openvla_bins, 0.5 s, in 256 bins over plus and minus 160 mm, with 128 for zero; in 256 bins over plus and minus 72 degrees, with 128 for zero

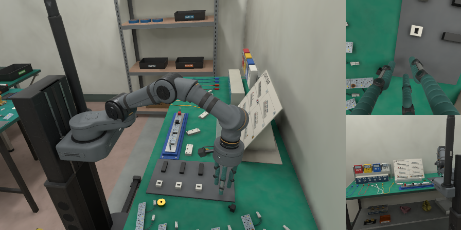R 186 266 880, -1 86 51, -66 -39 64, 39. Base. Camera 734, -7 -87 -50

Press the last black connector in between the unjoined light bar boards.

142 157 94 126 107 109 78 128 128 128
